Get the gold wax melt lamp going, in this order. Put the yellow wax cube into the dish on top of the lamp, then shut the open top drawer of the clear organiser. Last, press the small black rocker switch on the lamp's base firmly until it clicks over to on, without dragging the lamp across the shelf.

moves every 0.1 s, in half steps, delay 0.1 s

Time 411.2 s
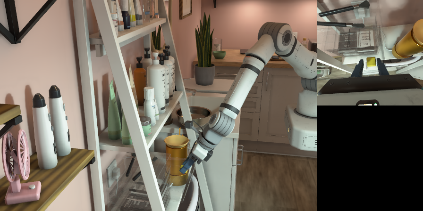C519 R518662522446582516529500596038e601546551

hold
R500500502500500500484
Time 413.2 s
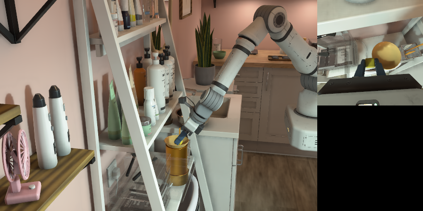C519 R515651559448582522537499593027e602532570

R496506571500506500500
R497504547498504500500
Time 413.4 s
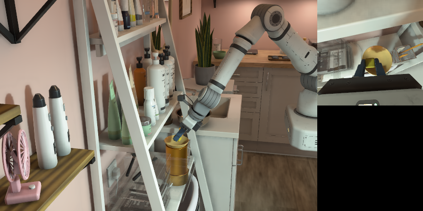C519 R514652568448583523540499592027e601531575

R499500524500504500500
R499500508500502500500
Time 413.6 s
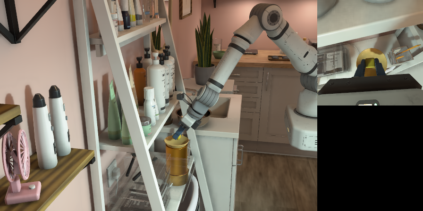C519 R514652572449583523541500591027e600531578

hold
hold
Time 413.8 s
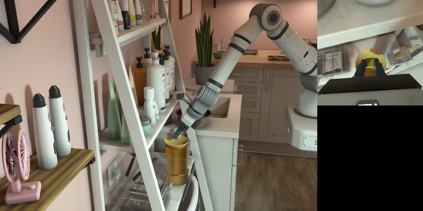C519 R514652573449583523541500591027e600531578

hold
R502508500
R502518500
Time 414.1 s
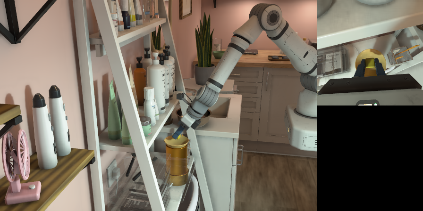C519 R514652573449583523541500591027e600531578

R500524500
R500522498
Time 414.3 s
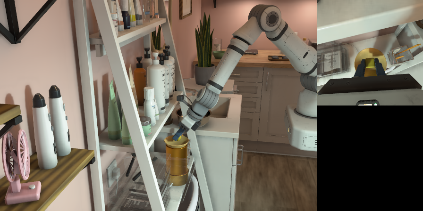C519 R514654573449583523541500591027e599532578

R500516498
R502512500
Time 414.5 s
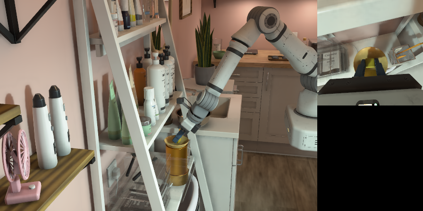C519 R514657572449583523541500591027e598533577

hold
R500502500500500500510
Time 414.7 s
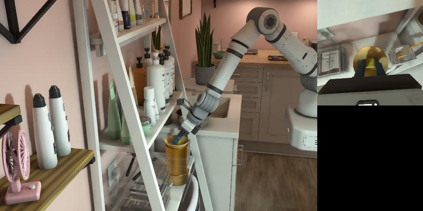C519 R514658572449583523541500591027e597534577

R500500500
hold
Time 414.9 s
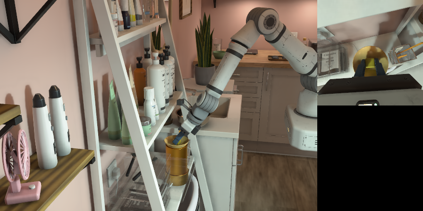C519 R514658572449583523541500591034e597534577

hold
hold
